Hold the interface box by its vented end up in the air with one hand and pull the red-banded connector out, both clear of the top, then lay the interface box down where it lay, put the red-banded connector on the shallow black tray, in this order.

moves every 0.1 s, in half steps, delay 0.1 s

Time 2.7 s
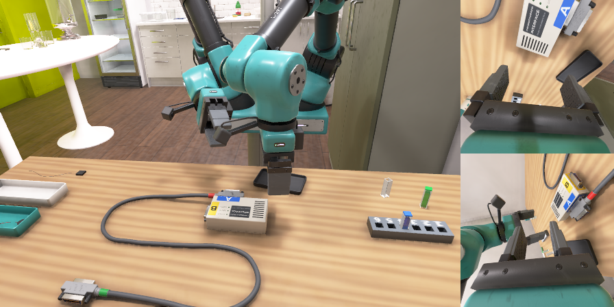C528 R490574400523533408481594529042 L514588374500600501507499600094

R501502514479518481500 L470522489499520501500
R498500514482516484500 L478518491499514501500
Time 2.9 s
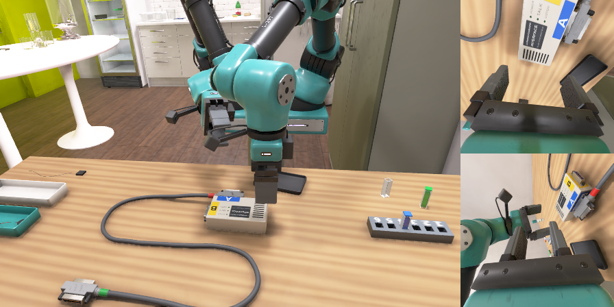C528 R490574401520526405488596524042 L511590373500600501513499599094

R498498511487512488500 L488510495
R498500509491508492500 L496504499500502500500
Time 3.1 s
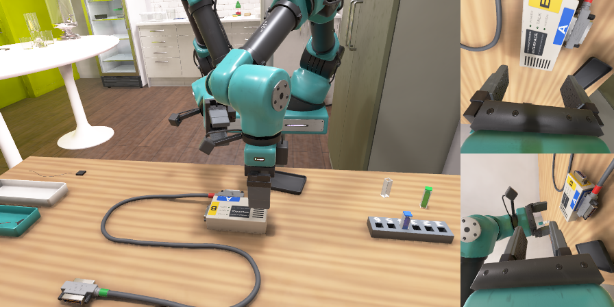C528 R490574403516519403495598518042 L509592372500600500517500598094

R499500504496504496500
R500500503
